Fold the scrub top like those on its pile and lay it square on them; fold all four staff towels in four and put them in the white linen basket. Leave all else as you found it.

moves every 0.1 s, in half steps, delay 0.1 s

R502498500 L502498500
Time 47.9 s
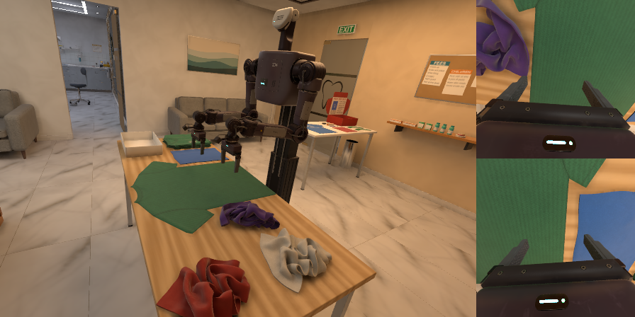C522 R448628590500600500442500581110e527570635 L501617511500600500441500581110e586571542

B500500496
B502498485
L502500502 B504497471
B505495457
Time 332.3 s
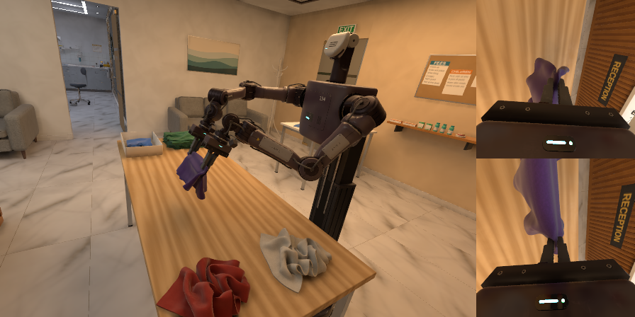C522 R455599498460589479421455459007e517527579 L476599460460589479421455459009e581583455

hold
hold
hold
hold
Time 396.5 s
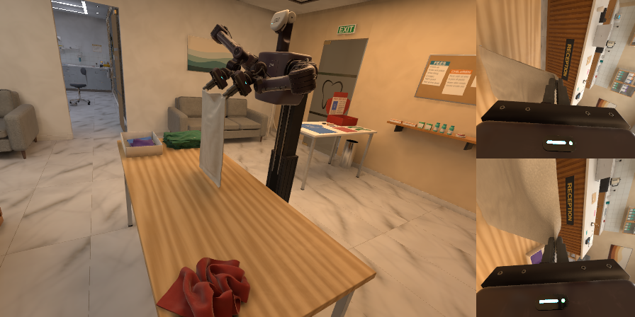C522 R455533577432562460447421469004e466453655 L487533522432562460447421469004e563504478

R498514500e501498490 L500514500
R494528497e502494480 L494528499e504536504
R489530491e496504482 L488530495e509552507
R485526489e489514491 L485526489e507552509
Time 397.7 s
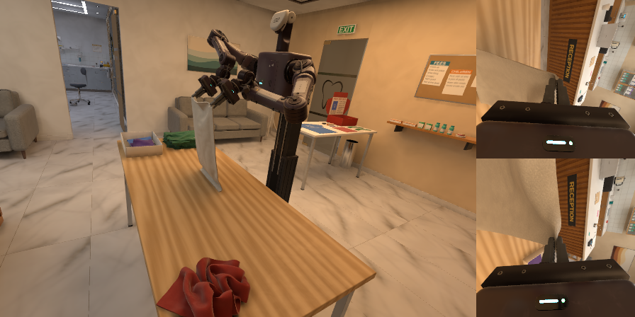C522 R440545568433563461445423468004e460462653 L472545513433564461445423468004e564540493

R481510490 L481510488500500500500e490552547
Le494520521
R504496502
hold
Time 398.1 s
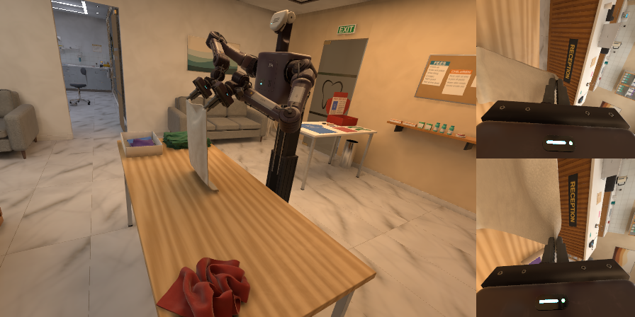C522 R436547566434564461445423468004e460463653 L468547511434564461445423467004e563546498

R504498500
L502498504
R500500500500500500500
R502500500
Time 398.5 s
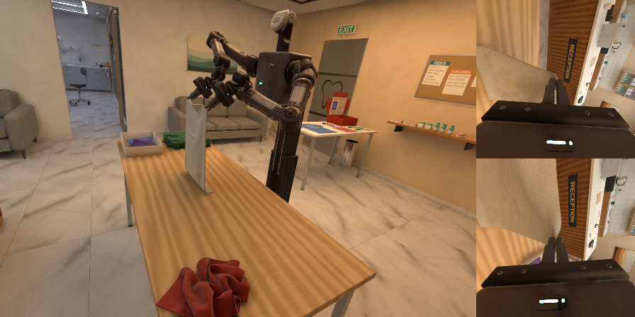C522 R436547566434564461445423468004e459463653 L468547511434564461445423468004e563546498

hold
hold
hold
R502498500
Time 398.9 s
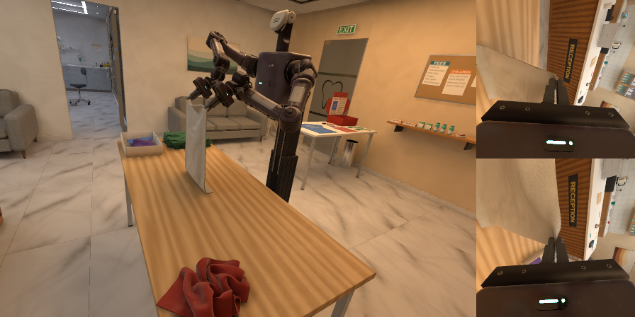C522 R436547566434564461445423468004e459463653 L468547511434564461445423468004e563546498

hold
hold
R502498502
hold
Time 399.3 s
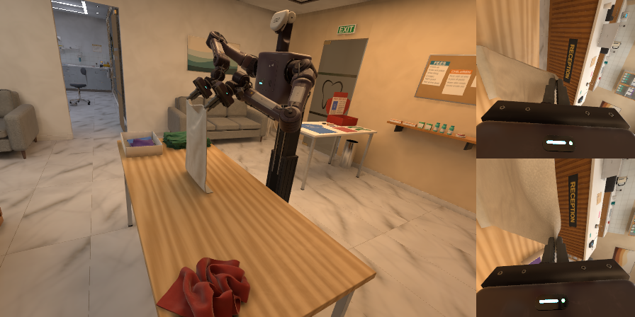C522 R436547565434564461445423467004e459463653 L468547511434564461445423468004e563546498

hold
hold
hold
hold
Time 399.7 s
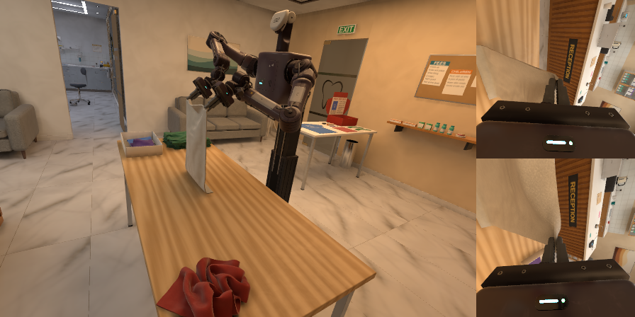C522 R436547566434564461445423468004e459463653 L468547511434564461445423468004e563546498

hold
hold
hold
hold
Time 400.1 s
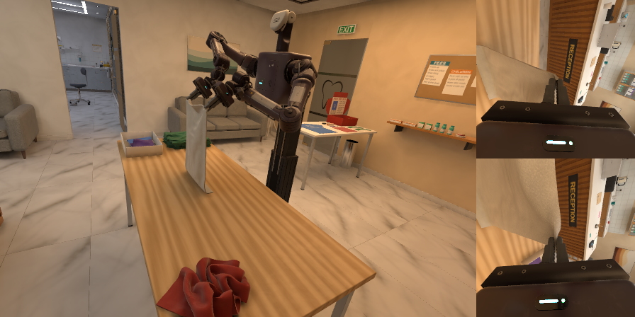C522 R436547566434564461445423468004e459463653 L468547511434564461445423468004e563546498

hold
hold
hold
hold
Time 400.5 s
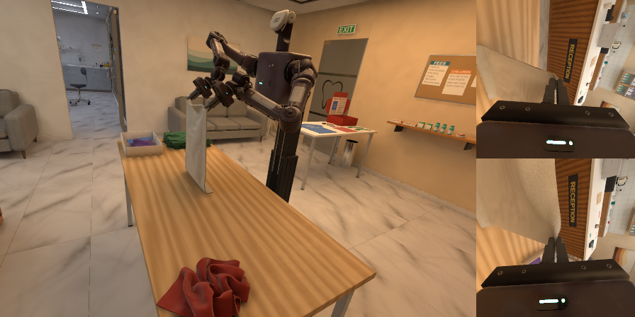C522 R436547566434564461445423468004e459463653 L468547511434564461445423468004e563546498

hold
R485518491 L483516493
R466540481500500498500 L465534485e489612652
R458550478 L458550480500500498500e497612697
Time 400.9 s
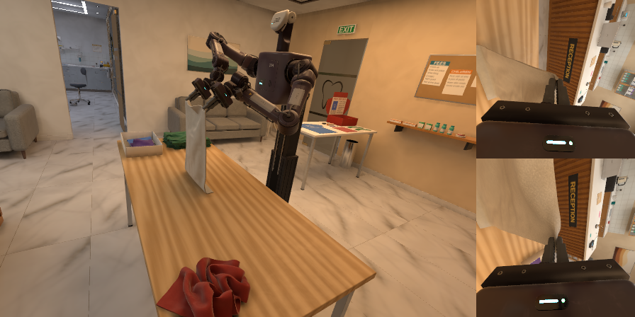C522 R432552563434565462444424467004e458466651 L464551509433564462445423467004e562557512

R458546478500500498500e482542481 L462552475500498496500e498574685
R462546477e481550486 L466550475e493538651
R464546477500500500500e486544483 L466548477500500500500e486516614
R466544475500500500500 L464548477e481502582
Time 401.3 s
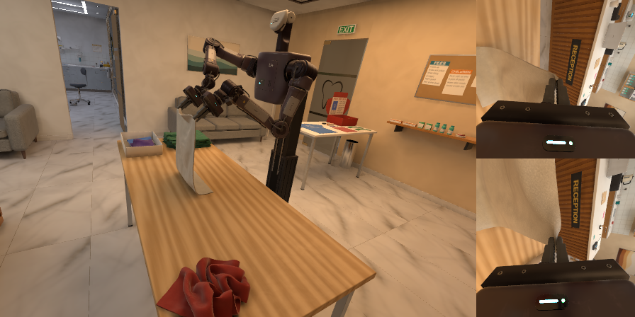C522 R424561559435566462443425467004e455473649 L456561504435566462443425467004e562567538

R466544475e490542479 L464546475500500500500e480496548
R464546475500500498500e489552485 L462546477e483494518
R462546477 L460546477500502500500e486494499
R462544477500500498500 L462544477502502500500e481492494
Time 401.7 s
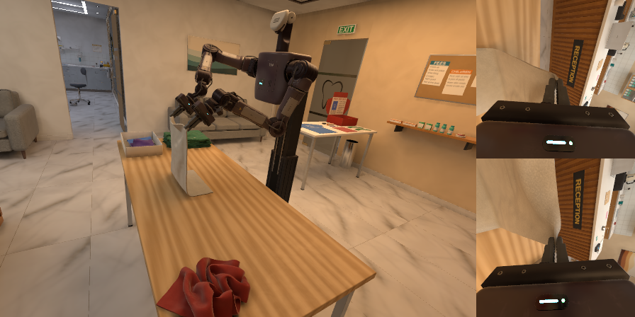C522 R415572553436567462442425467004e453482644 L447572499436567462442425466004e559567549

R464542477 L464544477e477490486
R466542477e499540468 L464544479500500500500e473488488
R466544477502500498500e500554476 L464544477500500498500e470486483
R466544479 L464544479e470486475
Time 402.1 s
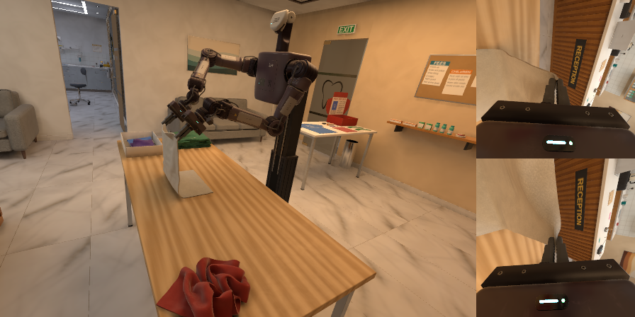C522 R406582548436568463442426466004e453489638 L438582494436568463442426466004e555566547

R464544479 L464544477e466484477
R466542477 L464542477e461480485
R466542477500500498500 L466542479502502498500e457474486
R466542479 L466542479e456472480
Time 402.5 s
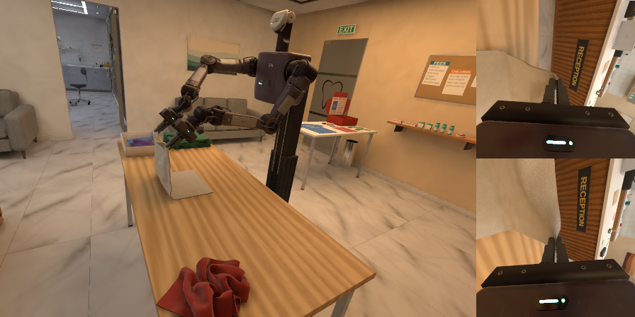C522 R396594542437569463441427465004e454500629 L428593488437569463441427465004e547561543

R468540481 L468540479
R483524489 L483524487
R498504498500500500500 L498504498500500500500
hold
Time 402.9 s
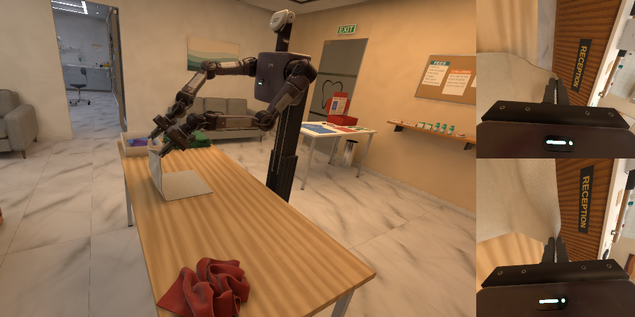C522 R391600539438569463440428465004e456506624 L423599485438569464440428465004e542558540

R504494504
hold
hold
hold
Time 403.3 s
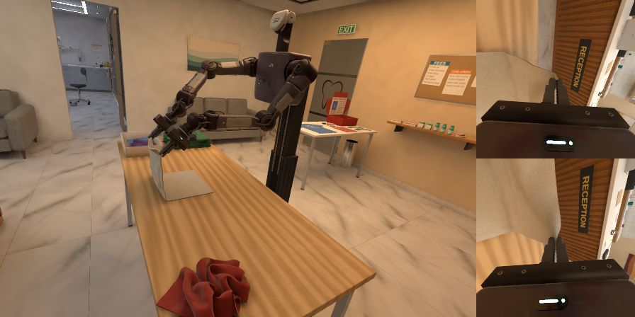C522 R392599540438569463440428465004e456506624 L424599485438569464440428465004e542558540

L502498498
L502498496
hold
hold
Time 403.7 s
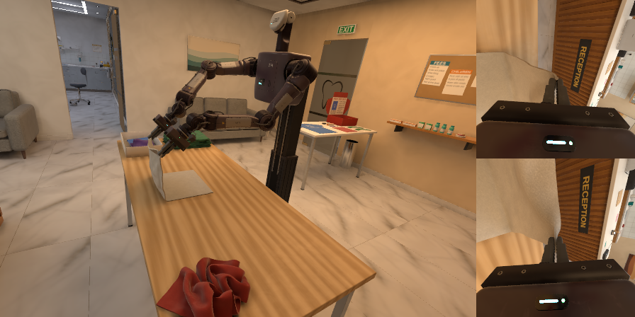C522 R392599540438569463440428465004e456506624 L423599484438569464440428465004e542558540

hold
hold
hold
hold
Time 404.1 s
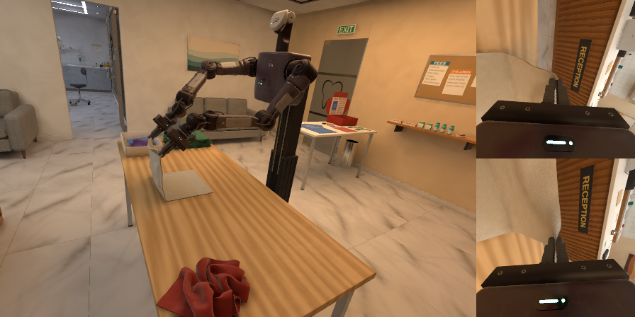C522 R391599540438569463440428465004e456506624 L423599484438569464440428465004e542558540

hold
hold
hold
hold
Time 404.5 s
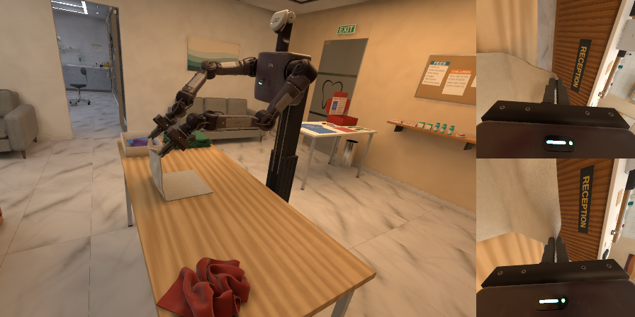C522 R392599540438569463440428465004e456506624 L423599484438569464440428465004e542558540

hold
R506500501500500498500 L506502501500500498500
R523514506502500498500 L526516504502498498500
R541530510502498496500 L551530506502498496500
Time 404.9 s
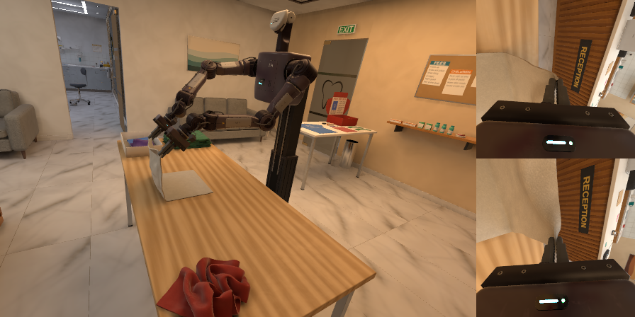C522 R392600540438570464440428465004e456506624 L424600485438570464440428465004e542558540

R549538514502498496500e501528512 L559538509502498496500
R546536518502498496500e501532514 L553538513502498496500
R544540520502498498500 L548538520502498498500
R538538523 L542538522
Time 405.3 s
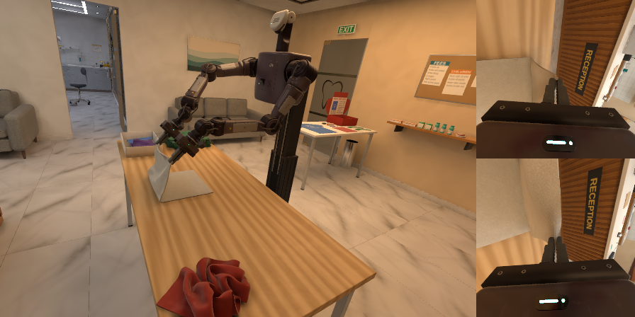C522 R402608543441572464439430463004e456510628 L436608487441572464439430463004e550563543

R540540525498500502500 L540540525498500500500
R540538525 L540538525498500502500
R540536525 L540538525
R540536525e505532514 L538536523
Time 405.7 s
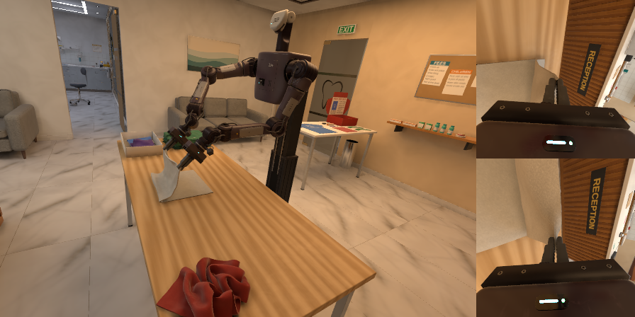C522 R410617548440571463440429463004e456514631 L444617492440571463440429463004e559567549

R540536523498500502500e506532518 L538538523498500500500
R536538525 L538538523498500502500
R536538525 L536538523e529506507
R538536523498500502500e511534513 L536538523
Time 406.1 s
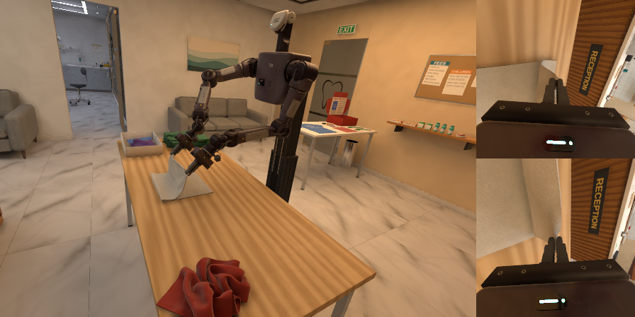C522 R419627554439570463440429463004e457521635 L453627498439570462441428463004e568570553

R540538521e513538513 L538538523498500502500
R536538523e512532505 L538538523
R534538521498500502500e512532505 L536538521
R534538521e515536509 L534538521
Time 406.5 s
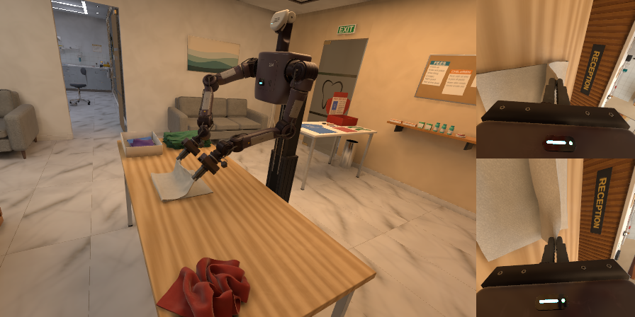C522 R427635558438569462441427464004e460528637 L461635502438569462442427464004e575570556

R536538521498500502500e517536509 L534540521498500502500
R534536521e521538510 L536538521
R538538523498500502500e521536506 L538538523498500502500
R538536525e521536506 L540538525
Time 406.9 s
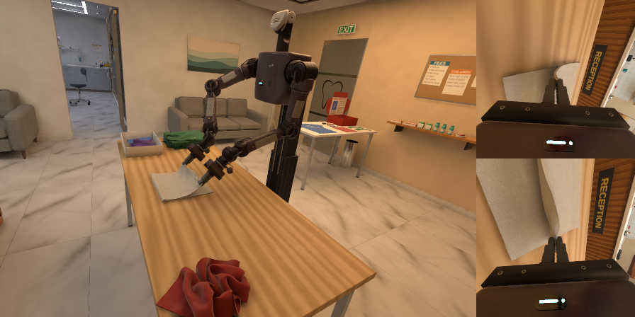C522 R434644563437568461442426465004e463536639 L468644507437567461443426464004e580571559

R544536526e523536510 L543538526
R543534526e523534512 L543534526
R528520518e517524509 L527520516
Re506510503 L510506505
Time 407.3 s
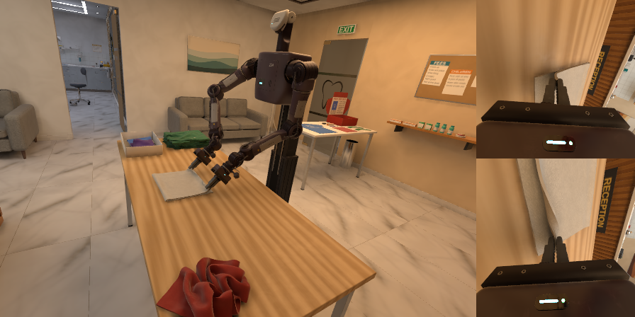C522 R442651568437567461443426465004e468542642 L476651512437567461443426465004e584570561

R502500500
hold
R502498500
hold
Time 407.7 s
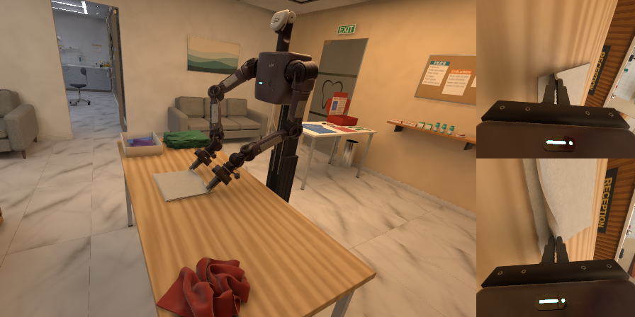C522 R442651568437567461443426465004e468542642 L476651512437567461443426465004e584570561

hold
R505498506 L506498501
R505498510500500502514 L508498503500500502514
R503498508
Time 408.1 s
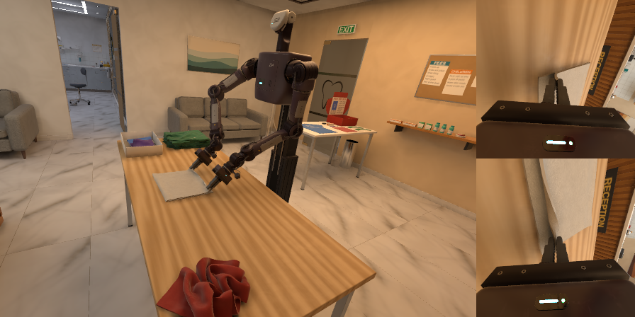C522 R443651569437567461443426465004e468542643 L477651512437567461443426464004e585570562

hold
L502498500
hold
hold
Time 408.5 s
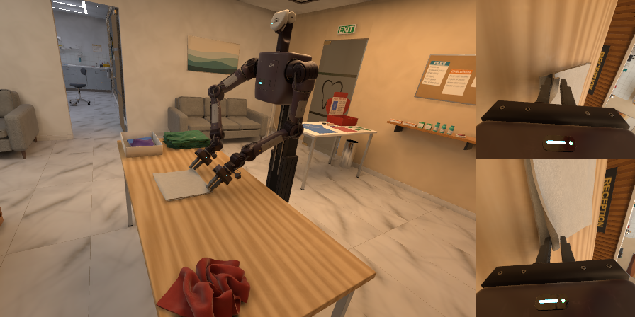C522 R443651569437567461443426465018e468542643 L477651513437567461443426464018e585570562

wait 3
R502498502
R506498503 L506498501
R517494511e501504512 L517496511
R530490517e502506524 L530492517
R536486521e500502524 L536486521
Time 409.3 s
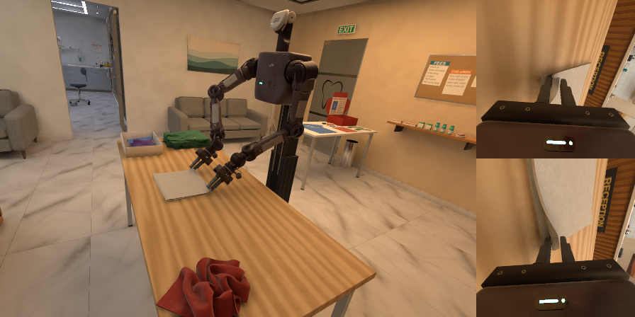C522 R445651571437567461443426464018e468542646 L479651514437567461443426464018e589570564

R532482521500500498522e498496524 L534480519500500498522
R521476510505500491500e491488531 L519476512505500491500
R506472501511500483500e487480537 L504472504511500483500
R498464498512500481500 L498464498512500481500
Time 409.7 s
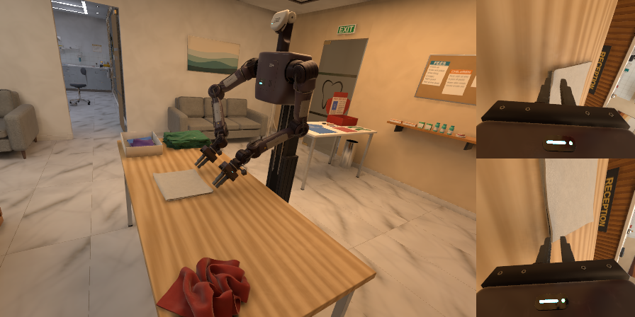C522 R451646574440571463440429463018e466540652 L485646517440571463440429463018e593569566

R496456498512500479500 L498456498512500479500
R498448496512500479500 L498448498514500479500
R498446496512500481500 L498446498512500481500
R500464498509500489500 L500466500507500489500
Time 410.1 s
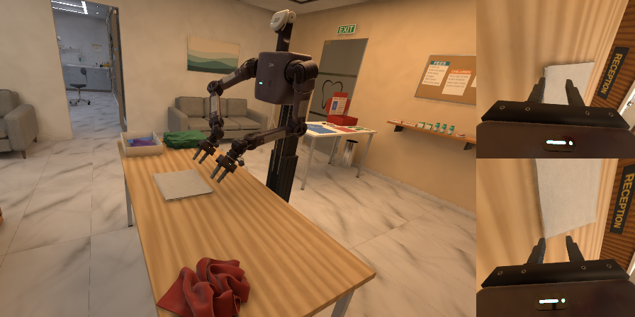C522 R449636573452582470430443457040e464535660 L483636517452583470430444456040e590569566

R502488500504500496500
hold
R502500502 L502500498500500500500
hold
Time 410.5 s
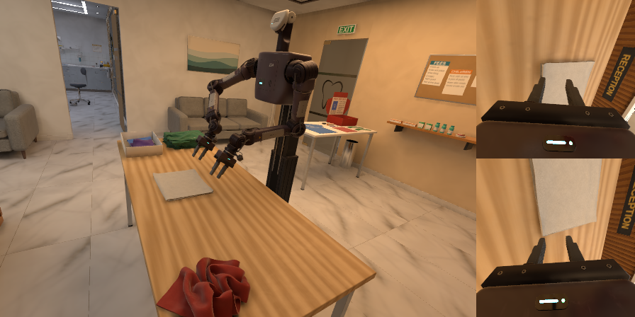C522 R449634573455585472428447455040e464535661 L483634517455585472428447455040e589569566

hold
hold
Re504508502
Re517522515
Re530534523
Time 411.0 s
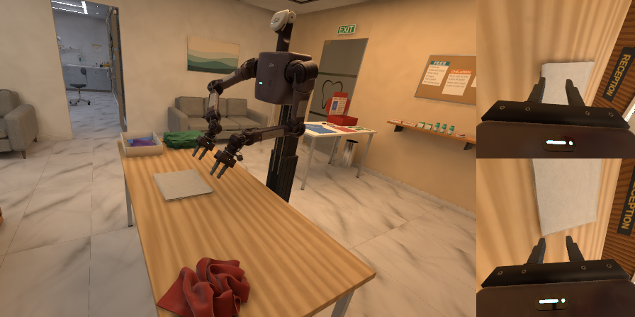C522 R449634573455585472428447455040e466537663 L483634516455585472428447455040e589569566

R502498500e534536525
Re536536523
Re538536521
Re538534519
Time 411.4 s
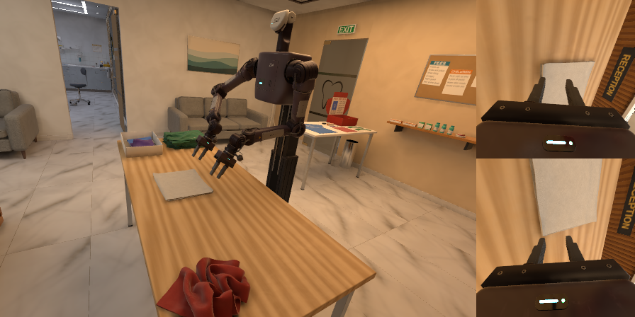C522 R449634573455585472428447455040e474545668 L483634517455585472428447455040e589569566

Re539534515
R508494495500506498522e539534509 L498494500500506498522
R519486488497518494500e536532493 L486488499499518492500
R528482481497530488500e532532479 L476482498497530488500
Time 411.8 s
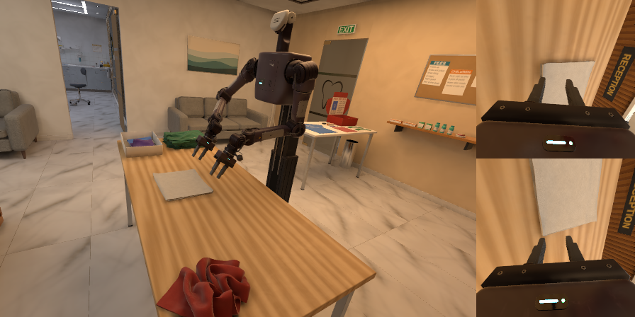C522 R450633573456586474425448458040e482552670 L483633517455585473426448458040e588570564

R532480479499534486500e534534471 L472478498497534486500
R534478477499534486500e539538468 L472478498499534484500
R534478479497534486500 L472478500499534486500
R534478481497534486500 L474478502497534486500
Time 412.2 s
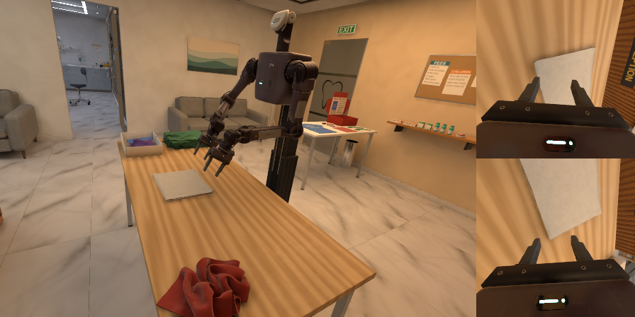C522 R456629568459589482414455476062e488558665 L477629516459589481414455477062e583571558

R534478481499534486500 L472478502497534486500
R534480479499532486500 L472476500499534486500
R532480479497534486500 L472478500499532486500
R530478479497534486500 L472478500497532486500
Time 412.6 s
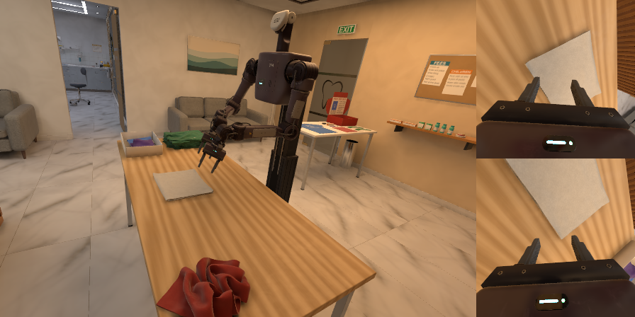C522 R464624563466594491406466503062e501566655 L469624516466593491406466504062e573571551

R532478479499532486500 L472478500497534486500
R534478479499534486500 L472478500499534486500
R534480481497534486500 L472478502499534486500
R532480481497534486500 L472478502497534486500
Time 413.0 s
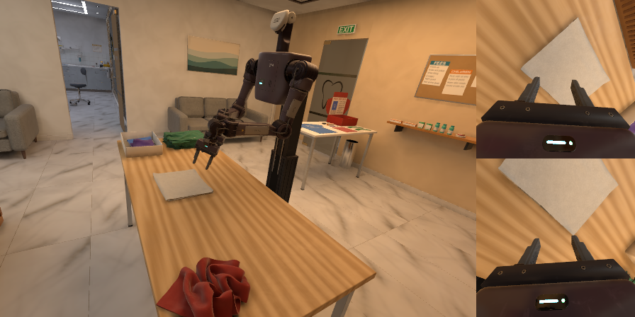C522 R470620558475597497407477529062e509569646 L463620516474597497407476528062e562568546

R532478479499532486500 L472478502497532486500
R532478479499532486500 L472476500499532486500
R532478481497534486500 L472476500499534486500
R532478481497534486500 L472478502497534486500
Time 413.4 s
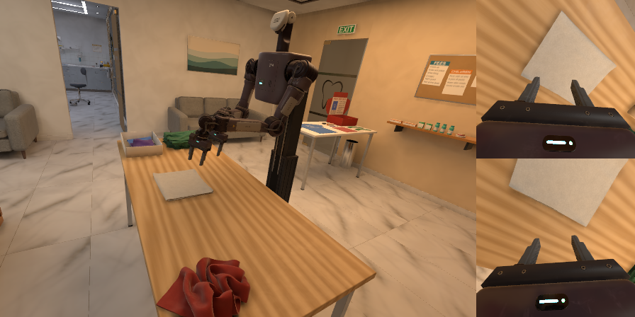C522 R476616554484599500414486549062e513570640 L457616516483599500414485549062e553565543

R532478481497534486500 L472478502497532486500
R532478481499532486500 L472478502497532486500
R532480479499532486500 L472476502497534486500
R526482482497528488500 L478480500499528488500
